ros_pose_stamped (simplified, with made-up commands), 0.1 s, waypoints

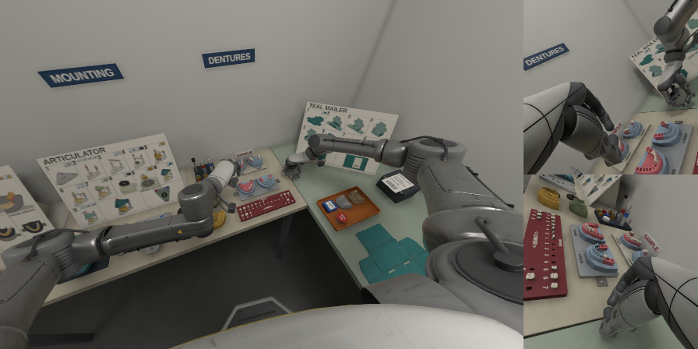R 656 -285 867, -11 8 -99, 49 87 2, 0, tips 18 42 122, 19 61 124, 7 47 75, -11 44 67. L 575 -20 1023, 45 -26 -85, -74 44 -52, 0, tips 18 -39 122, 19 -63 124, 7 -47 80, -11 -43 71. Base. Head -12 48. Camera 133 -18 1526, 65 -14 -75, -21 -98 0
right_pose: {position: {x: 0.6560, y: -0.2848, z: 0.8666}, orientation: {x: -0.251, y: -0.966, z: -0.026, w: 0.065}}
right_gripper: {position: 0.0000}
right_thumb: {thumb_x: 0.0182, thumb_y: 0.0420, thumb_z: 0.1223}
right_index: {index_x: 0.0189, index_y: 0.0614, index_z: 0.1236}
right_middle: {middle_x: 0.0071, middle_y: 0.0473, middle_z: 0.0753}
right_ring: {ring_x: -0.0105, ring_y: 0.0443, ring_z: 0.0669}
left_pose: {position: {x: 0.5746, y: -0.0201, z: 1.0235}, orientation: {x: -0.477, y: 0.837, z: -0.233, w: 0.135}}
left_gripper: {position: 0.0000}
left_thumb: {thumb_x: 0.0178, thumb_y: -0.0391, thumb_z: 0.1224}
left_index: {index_x: 0.0189, index_y: -0.0627, index_z: 0.1238}
left_middle: {middle_x: 0.0069, middle_y: -0.0470, middle_z: 0.0803}
left_ring: {ring_x: -0.0109, ring_y: -0.0435, ring_z: 0.0715}
base: {forward: 0.0000, left: 0.0000, turn_left: 0.000}
head: {pan: -0.216, tilt: 0.843}

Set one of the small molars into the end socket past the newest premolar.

right_pose: {position: {x: 0.6495, y: -0.2782, z: 0.8812}, orientation: {x: -0.196, y: -0.978, z: -0.023, w: 0.067}}
right_gripper: {position: 0.0002}
right_thumb: {thumb_x: 0.0181, thumb_y: 0.0445, thumb_z: 0.1214}
right_index: {index_x: 0.0189, index_y: 0.0590, index_z: 0.1226}
right_middle: {middle_x: 0.0069, middle_y: 0.0473, middle_z: 0.0752}
right_ring: {ring_x: -0.0105, ring_y: 0.0438, ring_z: 0.0675}
left_pose: {position: {x: 0.5751, y: -0.0203, z: 1.0228}, orientation: {x: -0.477, y: 0.837, z: -0.233, w: 0.135}}
left_thumb: {thumb_x: 0.0174, thumb_y: -0.0388, thumb_z: 0.1229}
left_index: {index_x: 0.0183, index_y: -0.0624, index_z: 0.1240}
left_middle: {middle_x: 0.0068, middle_y: -0.0470, middle_z: 0.0803}
left_ring: {ring_x: -0.0106, ring_y: -0.0435, ring_z: 0.0721}
base: {forward: -0.0001, left: -0.0007, turn_left: -0.001}
head: {pan: -0.221, tilt: 0.841}
